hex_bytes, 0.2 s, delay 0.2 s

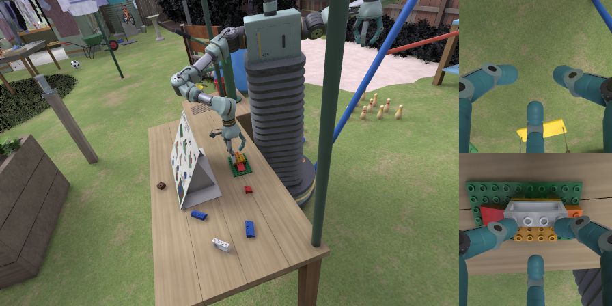R -91 710 963, 1 100 0, 31 0 95, 41, tips 0 -28 146, 25 14 146, -25 14 146. L 526 334 1099, 0 100 0, -45 0 89, 40, tips 0 28 147, 24 -14 147, -24 -14 147. Base. Camera 802, -10 60 79, 99 16 0

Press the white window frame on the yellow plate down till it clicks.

805807841800800800B82800800800800800800800800800800800800800800800B83800800800800800800800800800800800800
